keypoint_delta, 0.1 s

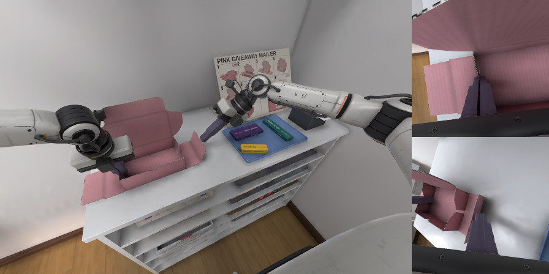R -6 391 427, -65 76 -5, 66 59 46, 0. L -275 431 297, -11 97 24, 91 0 41, 2. Base. Head -22 42. Camera 448, 0 67 74, 100 0 0

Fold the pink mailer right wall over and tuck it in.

R495500497502502502502502502 L502503502494500496502500500
